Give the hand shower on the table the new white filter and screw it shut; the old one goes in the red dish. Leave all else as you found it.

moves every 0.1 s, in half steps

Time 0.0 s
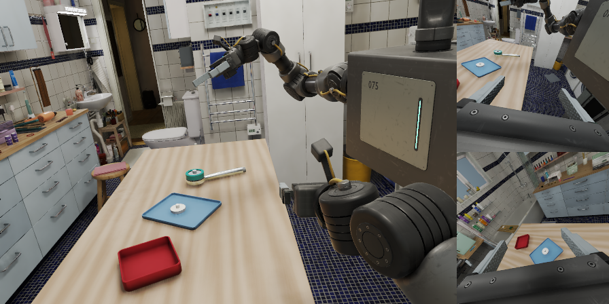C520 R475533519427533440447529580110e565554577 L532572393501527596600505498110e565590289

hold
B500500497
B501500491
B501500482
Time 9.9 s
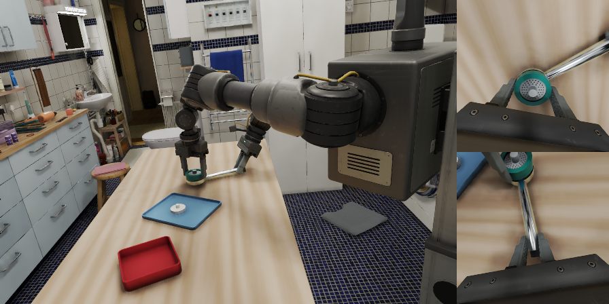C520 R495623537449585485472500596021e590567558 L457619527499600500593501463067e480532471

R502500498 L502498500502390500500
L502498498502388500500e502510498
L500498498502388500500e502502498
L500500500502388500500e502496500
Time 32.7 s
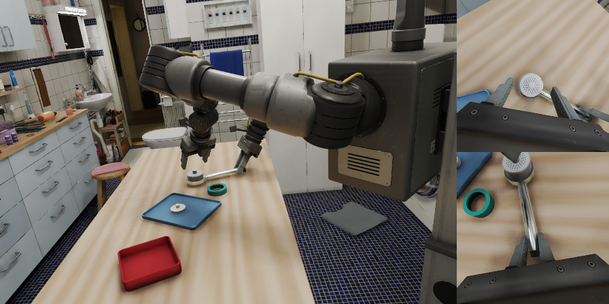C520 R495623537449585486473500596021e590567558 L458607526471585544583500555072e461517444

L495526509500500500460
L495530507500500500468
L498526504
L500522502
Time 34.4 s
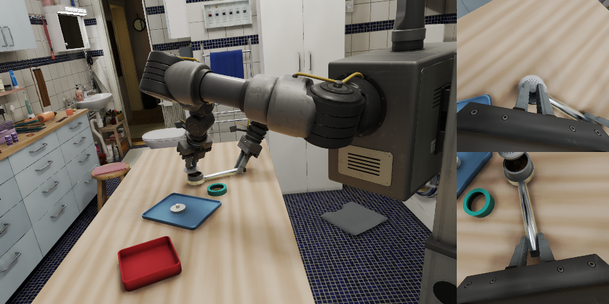C520 R495623537449585486473500596021e590567558 L453608526470585544582500557014e460520444

L416484482500486500500
L406508479500484500500
L414534480500486500500
L439552485500490500500e485554492
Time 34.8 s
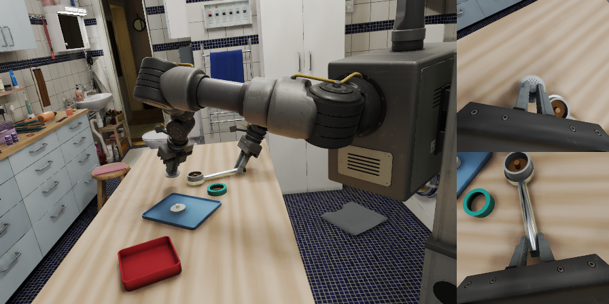C520 R495623537449585486473500596021e590567558 L435611522466585540576500565014e457522440

L471558492e490552499
L492550497
L502536500
L502522500
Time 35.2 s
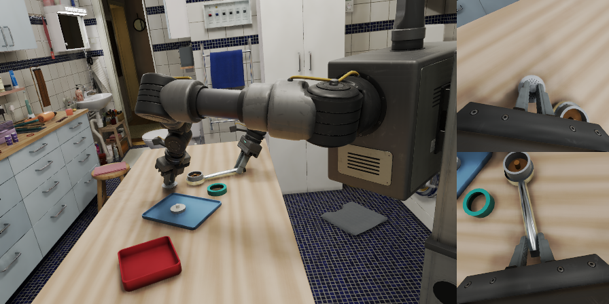C520 R495623537449585486473500596021e590567558 L433621522465585540575500566014e456531440

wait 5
L502500500
hold
hold
hold
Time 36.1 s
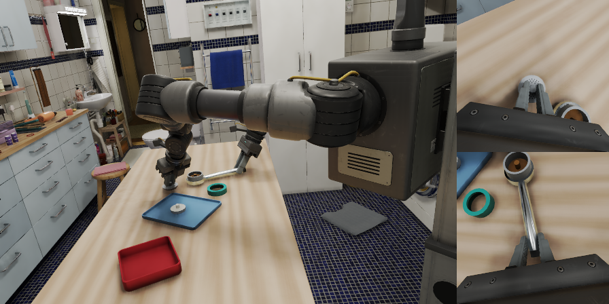C520 R495623537449585486473500596021e590567558 L433621522465585540575500566014e456532440

L502500500500500500510
L500500500500500500509
hold
hold
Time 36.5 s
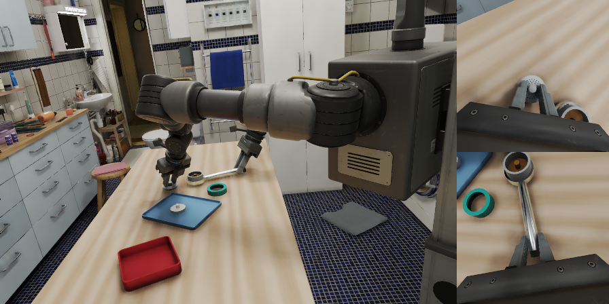C520 R495623537449585486473500596021e590567558 L433621522465585540575500566023e456532440

L500492500
L502476500
L506456501
L512436501
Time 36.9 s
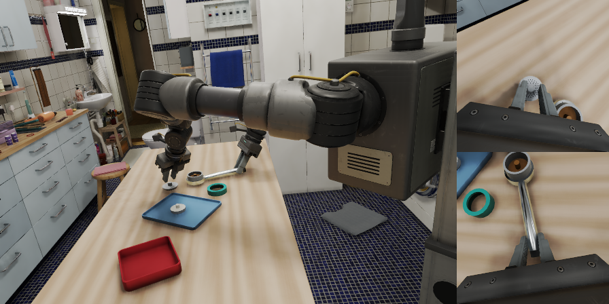C520 R495623537449585486473500596021e590567558 L434615522465585540575500566023e456529439

L534438506500506500500
L565456512500512500500
L587482515498514500500
L593496517498514500500e517484526
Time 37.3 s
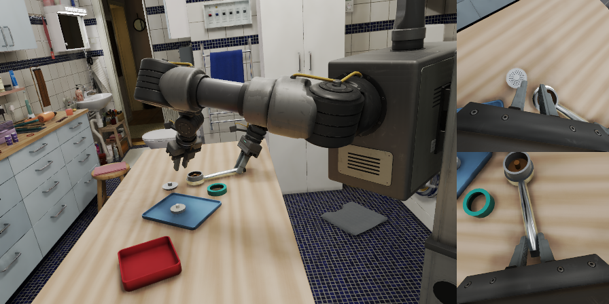C520 R495623537449585486473500596021e590567558 L447608524468585542580500560023e457523440

L577504515500512500500e515490524
L555510511500510500500
L530512504
hold
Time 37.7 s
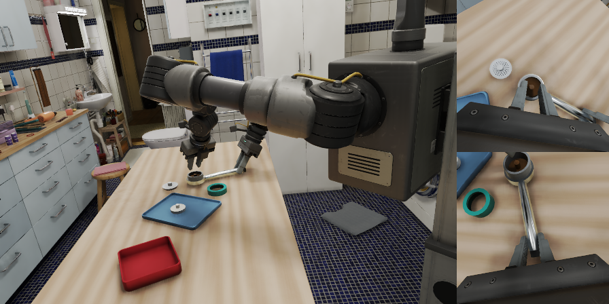C520 R495623537449585486473500596021e590567558 L457610526471585544583500555023e460522444

L502502500
hold
hold
L500508502500500500495
L498516504
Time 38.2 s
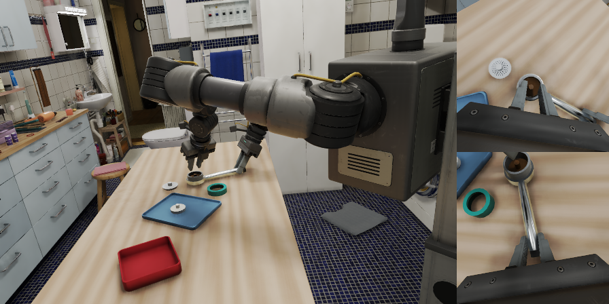C520 R495623537449585486473500596021e590567558 L457611527471585544583500555023e460522444

L496522503
L496522503
L498522502
L500520502
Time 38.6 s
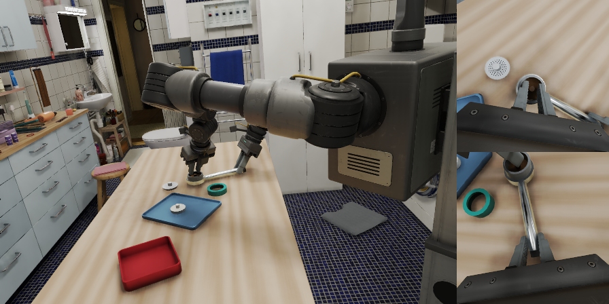C520 R495623537449585486473500596021e590567558 L456615527471585544583500555018e460526445

L500518500
L500516500
L500510500
hold
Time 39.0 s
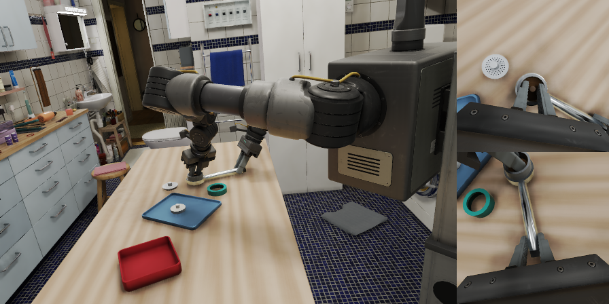C520 R495623537449585486473500596021e590567558 L456618528471585544583500555018e460528446

hold
hold
L500500500500500500491
hold
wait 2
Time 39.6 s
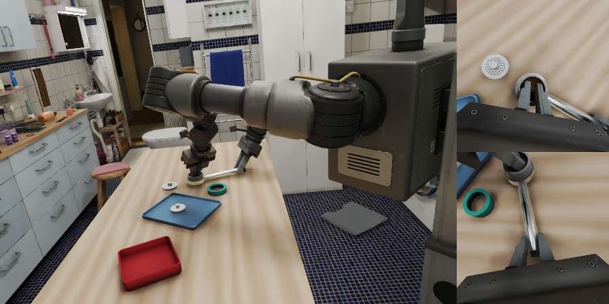C520 R495623537449585486473500596021e590567558 L456618528471585544583500555011e460528446

L502492498502500500497
L502478498
L500464500500500500500
L500456500
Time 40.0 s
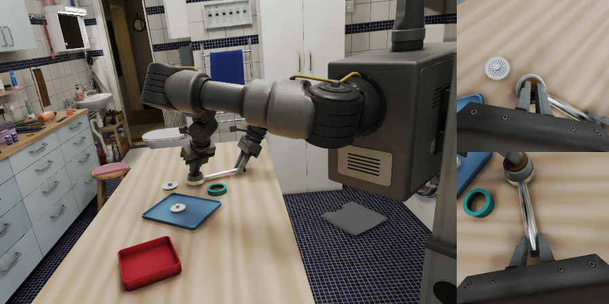C520 R495623537449585486473500596021e590567558 L456613527471585544583500555010e459526445

L498456484500498500500
L491458455500494500500
L485468422500488500500e477466439
L482482401500486500500e474474430
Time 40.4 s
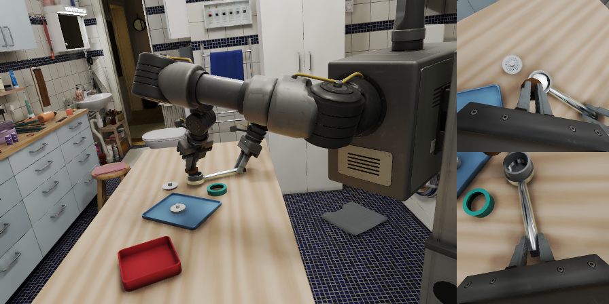C520 R495623537449585486473500596021e590567558 L455606517468585543580500560010e457520438

L481494391500484500500e473486424
L481502387498484500500e474492418
L481502389498482500500e476496417
L481500389500482500500e480498415
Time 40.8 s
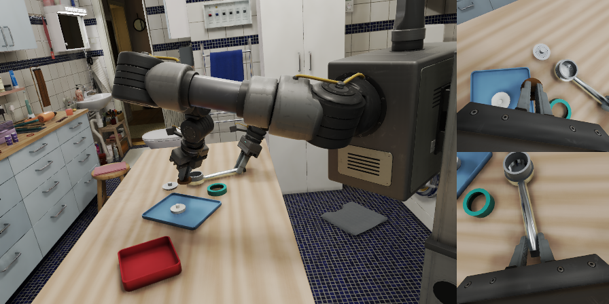C520 R495623537449585486473500596021e590567558 L451606494464585539573500569010e452517421

L481500389500484500500e483498409
L481502387498484500500e483510403
L481500387498484500500e486526400
L481502389498482500500e492524400
